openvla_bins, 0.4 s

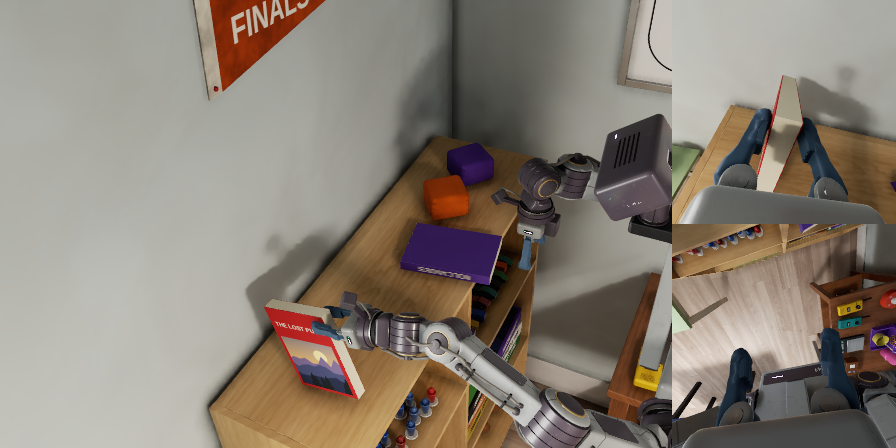R 393 53 1441, 10 77 63, 51 -58 63, 72. L -20 176 1315, -80 -5 60, 51 -58 63, 26. Base. Camera 1189, -10 -77 -63

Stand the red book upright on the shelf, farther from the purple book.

128 128 128 128 128 128 255 159 149 123 128 128 128 2 128 128 128
